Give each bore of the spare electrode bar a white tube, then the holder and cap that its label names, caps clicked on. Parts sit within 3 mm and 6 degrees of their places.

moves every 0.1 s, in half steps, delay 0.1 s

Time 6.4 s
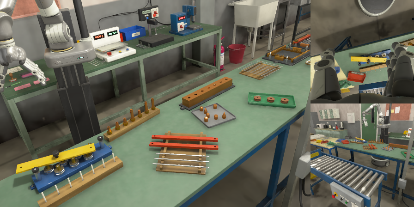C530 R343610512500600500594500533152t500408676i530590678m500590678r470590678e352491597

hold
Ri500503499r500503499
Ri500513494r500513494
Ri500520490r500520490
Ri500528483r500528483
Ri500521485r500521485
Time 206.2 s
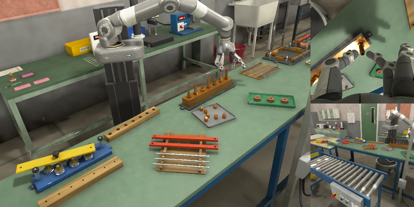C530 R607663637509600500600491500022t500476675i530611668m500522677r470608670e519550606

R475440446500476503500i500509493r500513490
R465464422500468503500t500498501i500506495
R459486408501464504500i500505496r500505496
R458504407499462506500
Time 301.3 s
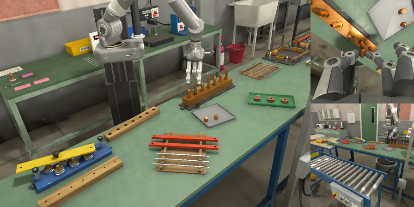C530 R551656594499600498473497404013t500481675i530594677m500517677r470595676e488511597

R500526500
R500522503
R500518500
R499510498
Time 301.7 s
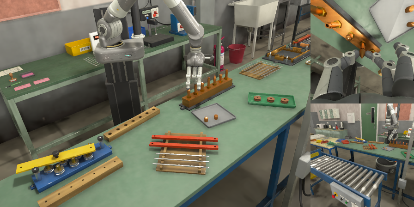C530 R551662593499600501474501404013t500481675i530594677m500517677r470595676e490515594

hold
hold
hold
hold
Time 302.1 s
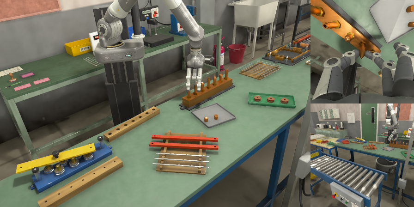C530 R551664593499600501473501404013t500480675i530594677m500517677r470595676e491516594

hold
R500500500t500513495m500480492
Rt500499500m500499500
Rt500499500m500501500
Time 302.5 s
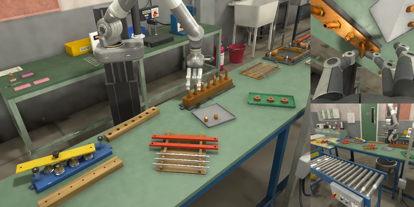C530 R551663593499600501473501404014t500480676i530594677m500517677r470595676e491516594

Rt500498500m500502500
hold
hold
Rm500500499
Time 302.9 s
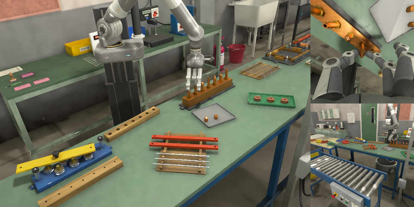C530 R551663593499600501473501404019t500477676i530594677m500520678r470595676e491516594

hold
hold
hold
R500498500
R500492500499500498500
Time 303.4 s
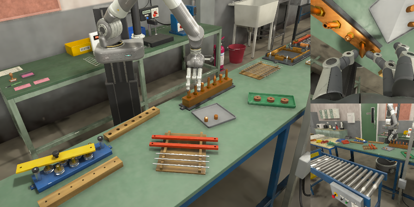C530 R551663593499600501473501404019t500477676i530594677m500520677r470595676e491516594

R500488500t500505500i500530480m500498501r500530481
R499490498499500498500
R499494498t500505500m500497501
Rt500505500m500496500
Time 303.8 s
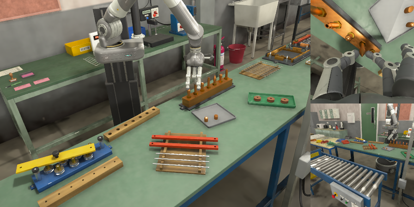C530 R551661593500600500473500404015t500480676i530616664m500519678r470618663e490514595

R500502500t500505500m500495500
Rt500501500m500499500
R499502498t500509496i500499502m500486494r500499500
R499504498t500518491i500496504m500472486r500496503
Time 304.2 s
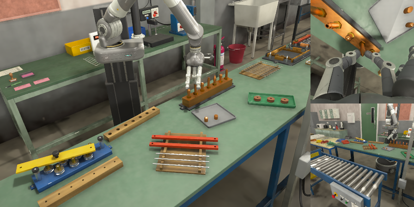C530 R551661593500600500473500404010t500483676i530624657m500517678r470624658e490514595

R500508500t500525486i500493506m500463478r500492506
R500516500i500492506m500464479r500493505
R497522500t500524488i500492506m500464480r500495503
R497530500i500492506r500498501
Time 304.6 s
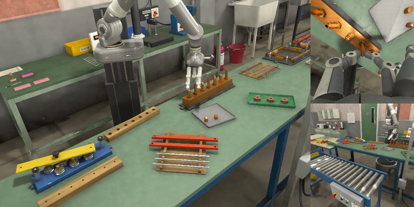C530 R551662593501600500473500404007t500485675i530619661m500515677r470613667e490515595

R497532500i500492505r500501499
Ri500492505r500503498
R499530498i500492505
Ri500492505
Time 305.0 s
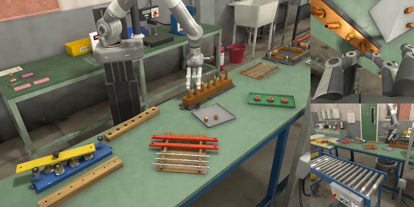C530 R551662593501600500473500404007t500485674i530608669m500515676r470604673e491515595

Ri500492505
R499524498i500493504
R499514498
R499506498t500512495i500499500m500480492r500502499
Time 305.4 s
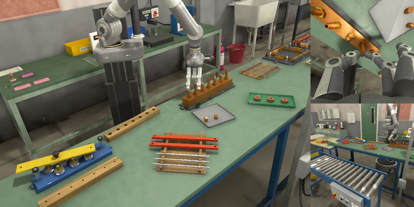C530 R551662593501600500473500404007t500485674i530599675m500515676r470605672e491515595

R497500500t500501500i500503498m500499500r500501500
R497498500t500499500m500501500
Rt500498500m500503500r500499500
R500488500t500497499m500503499
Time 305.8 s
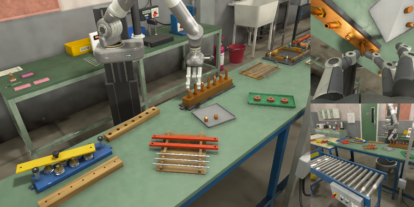C530 R551662593500600500473500404010t500483675i530600674m500516677r470605672e490515595

R500470500t500493499i500508496m500506500r500507496
R502460496t500492500i500514491m500506501r500517489
R503460488t500494501i500516489r500515490
R513476468500496500500t500496501i500515489m500503501r500515488
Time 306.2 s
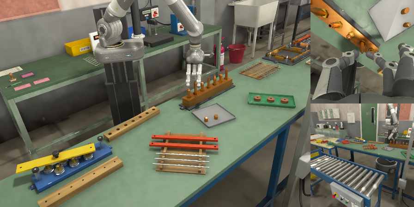C530 R551656593500600500473500404021t500477675i530607670m500521677r470607671e487512596

R526504441501492502500i500510492
R533530421501490502500i500507495r500509492e520546446
R536546411500488500500i500504497
R535552412499486498500
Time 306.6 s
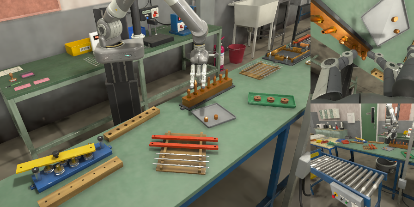C530 R556656581500600500478500402027t500474675i530622659m500524678r470617664e488516589

R533556413499486498500
R534558415499488498500r500503497
R536562414499488498500
R533562421499488498500i500501499
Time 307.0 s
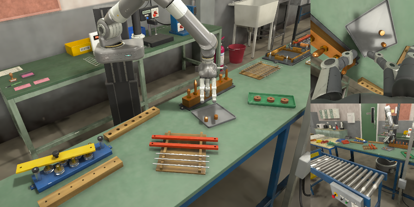C530 R564668561500600500489500401027t500474675i530624658m500524678r470619662e494531577

R530560426499488498500r500503497
R525552439499490498500r500503497
R517540460499494498500
R509524478499496498500r500505496
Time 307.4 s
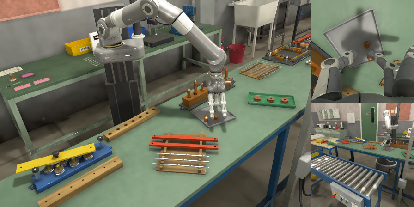C530 R570681545499600501497501400027t500474675i530624658m500524678r470616664e499549569

R502510493r500506495
hold
Rr500505496
Rr500505496
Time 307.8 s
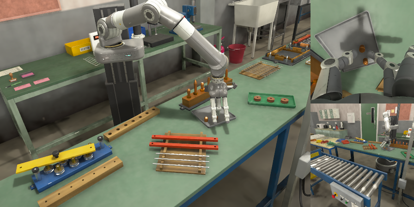C530 R571685542500600501499501400027t500474675i530623658m500524678r470618663e500553568

R500508500r500505496
R500524500r500503497
R502534499t500504500m500496500
R502534499
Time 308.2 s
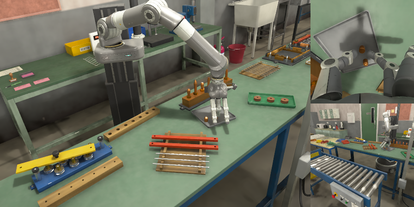C530 R571687542500600500499500400027t500474675i530623658m500524678r470623659e500555568

R500524500
R498512501t500504500m500496500
R500502500499500498500t500504500m500496500
Rt500499500
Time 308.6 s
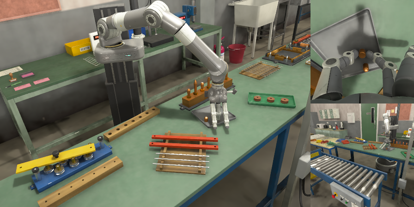C530 R572693542500600500499500400020t500477675i530623658m500520678r470624657e502559567

Rt500508497i500499500m500487495r500498502
Rt500517493i500496503m500473488r500493506
Rt500526488i500493506m500464480r500493506
R498492501i500494505r500492506
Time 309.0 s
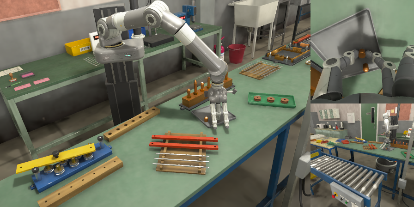C530 R572693542500600500499500400016t500479675i530621660m500517677r470623658e501559568

R498478501t500525489i500495504m500464481r500492506e492486496
R501468512i500495504m500464480r500492506
R500468527t500524489r500492505
R501462552498498501500i500497502m500463480r500492505
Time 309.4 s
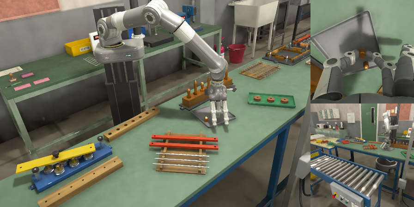C530 R572689543500600500499500400013t500481675i530612668m500517677r470612667e500556568

R502456573i500499501r500492505
R501450586498496501500r500492505
R499450590
R502450590500496500500
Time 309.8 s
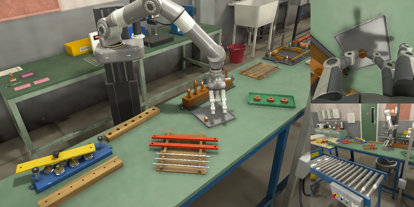C530 R572679558500600499501499400013t500481675i530608671m500517677r470603673e501544575

R503452592500496500500
R502454593498496501500e498456544
R502454593498496501500
R502454593
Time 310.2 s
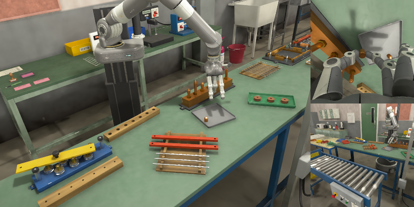C530 R573669578501600497504497400013t500481675i530608670m500517677r470599675e501532586

R502454593498496501500
R502458590
R503462585500496500500
R502472570
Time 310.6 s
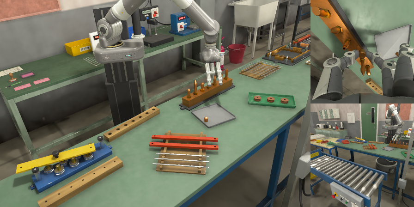C530 R573659599501600496506496400013t500481675i530608670m500517677r470599675e500523598

R500486550
R500494530
hold
hold
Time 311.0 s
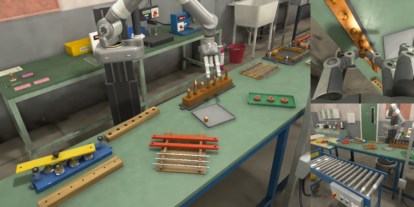C530 R574655610501600496508496400013t500481675i530608670m500517677r470599675e500520604

hold
hold
R500514500
R500528500
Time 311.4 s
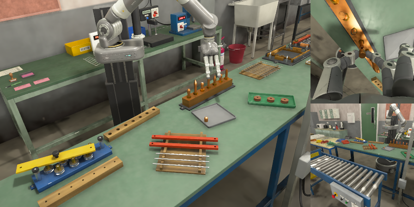C530 R574655611501600496508496400013t500481675i530608670m500517677r470599675e500520604

R500532500
R500526500
R497522500
R499518498500500500500
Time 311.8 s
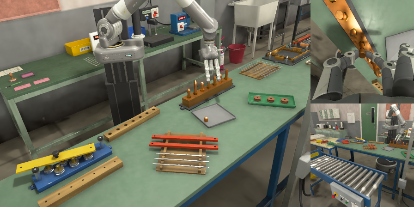C530 R574661611500600496508496400013t500481675i530608670m500517677r470599675e503524603

hold
hold
hold
Rt500518493m500471486
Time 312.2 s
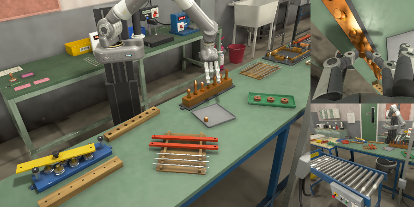C530 R574664611500600496508496400013t500481675i530608670m500517677r470599675e504525603

R500500500t500506498m500490496
R500502500t500499500m500501500
Rt500498500m500502500
Rt500497500m500502500
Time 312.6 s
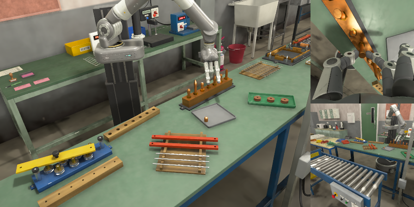C530 R574664611500600496508496400015t500480675i530608670m500518677r470599675e504525603

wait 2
Rt500500499
Ri500503498m500501500r500505497
Rt500499500i500504497r500506497
Ri500508494m500502500r500512492
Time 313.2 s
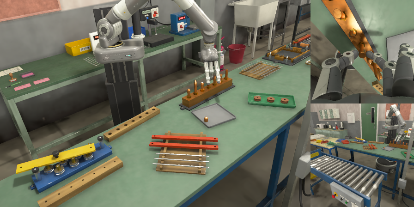C530 R574664611500600496508496400020t500477675i530608670m500521678r470599675e504525603

R499496498503500500500t500498501i500510492r500513491
R499490498507500500500r500512491
R499480498i500507495r500513490
R498470501t500503501i500509492m500496501r500511492
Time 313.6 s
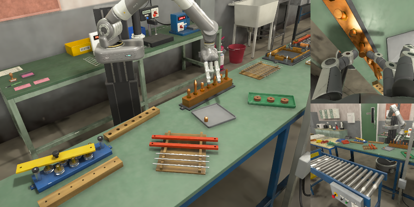C530 R574663611500600499508499400023t500476675i530616665m500523678r470614665e503525601

R499470506m500496500
R500476507t500504500m500495500
R499490506501500502500t500505500m500494500
Rt500505500
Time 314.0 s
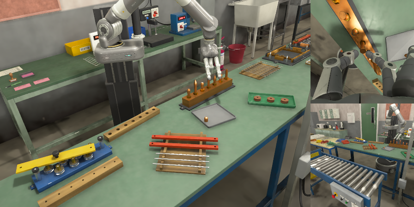C530 R574657612501600499508499400018t500478676i530624658m500519678r470624657e500522602

R500502500t500505500m500495500
R500502500t500505500m500494500
R500504500t500505500m500494500
R500504500t500505500m500494500
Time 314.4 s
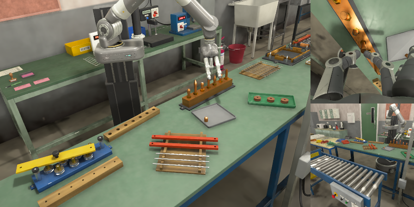C530 R574657612500600500508500400007t500483676i530624657m500514678r470624658e501522602

R500510500t500505500
R497516500t500501500m500498499
R499520498t500507497i500498502m500488495r500499501e508512491
R498528501t500503498i500493506m500495498r500494505
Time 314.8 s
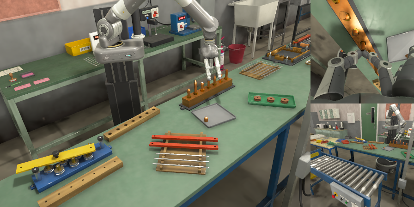C530 R574658612500600500508500400000t500488676i530624657m500508678r470624658e501523602

R498534501t500503499i500493506r500493505
R498538504t500503499i500492506m500498501r500495504
Rt500512495i500493505m500485495r500495503
Rt500522490i500492505m500472487r500492506
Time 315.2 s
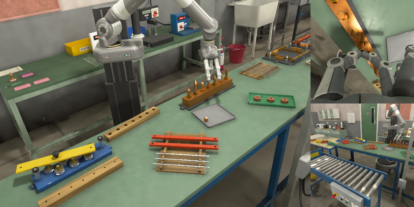C530 R574660611501600499507499400000t500487676i530617663m500505674r470617663e502524601

Rt500526486i500492505m500465480
R498536507i500492505m500465481r500492505
R498534507t500525487i500492505r500492505
R499522506i500492505r500492505
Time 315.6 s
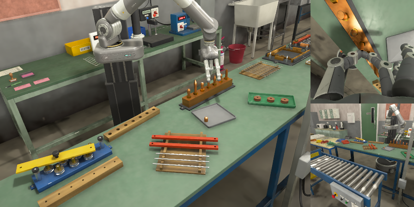C530 R574660611501600499507499400000t500489675i530608669m500505674r470609669e502524601

R498510504i500492504r500492504
R500500503i500492504
R498490501t500524487m500466480r500497501
R498480501t500516492i500505498m500478488r500506497
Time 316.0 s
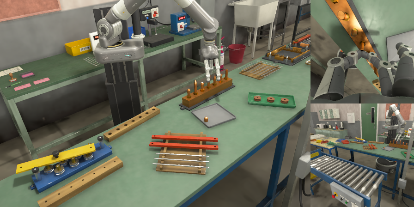C530 R574659611500600500508500400000t500488675i530598674m500505675r470599674e502524601

R499476498t500499498i500517490m500501498r500516491
R497484485500498500500t500487500i500526483m500518502r500516490
R493494468t500486501i500522485m500520503r500516489
R488506444500496500500r500513489
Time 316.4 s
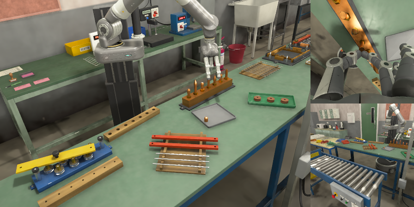C530 R574656611500600500508500400000t500486675i530607670m500506675r470609669e500521600

R483516423500494500500
R480522413500492500500
R481526410500490500500t500499500m500501500r500505496
R481530410500490500500r500505496
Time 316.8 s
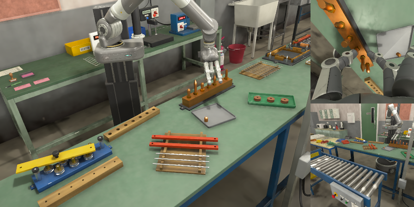C530 R570658595500600500513500401027t500474676i530624658m500524678r470620661e497522593

R479530408500490500500e486526443
R479532408500490500500
R479534408500490500500
R480534413499492498500
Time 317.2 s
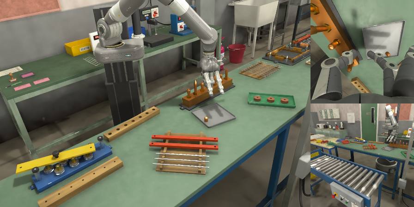C530 R566664577500600500520500402028t500473676i530624658m500525678r470624658e494528581

R480536413499492498500
R480536413500490500500
R480540413500490500500
R483542420499492498500
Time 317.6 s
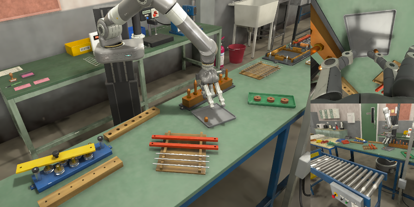C530 R561673554500600500528500404028t500473676i530624658m500525678r470625657e492536570

R484540432499494498500
R488532454500496500500
R494526475
R497514490
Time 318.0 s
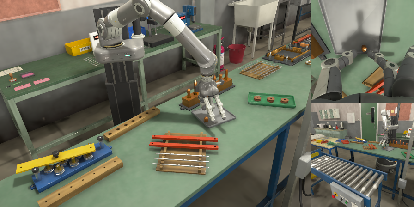C530 R558682539500600501533501406028t500473676i530624658m500525678r470625657e490545562

R499504498497500500500
R500498500
hold
R500502500
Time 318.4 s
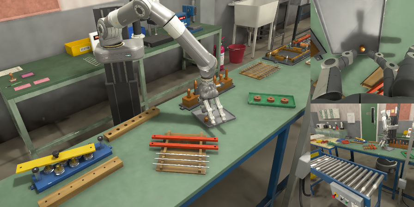C530 R558684538500600500533500406028t500473676i530624658m500525678r470625657e490546562

R500518500
R498536501t500505500m500495500
R500542500t500506500m500494500
R500536500m500494500e504530489
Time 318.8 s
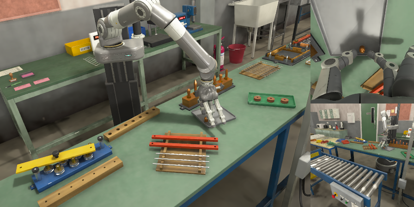C530 R557686538500600500533500406028t500473676i530624658m500525678r470625657e491549562

R500520500t500506500m500494500e498518491
Rt500506500m500494500e500506497
R500500500t500509496i500499501m500486494r500498501
Rt500518491i500496504m500471485r500495504
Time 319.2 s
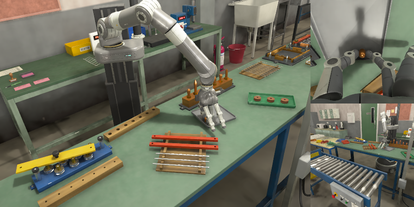C530 R558693538500600500533500406016t500479677i530624658m500519679r470625657e492553560

Rt500525487i500492507m500460477r500493506
Ri500491507m500462479r500492506
R500496500t500525488i500492506m500461478r500492506
R500486500i500492506r500492506
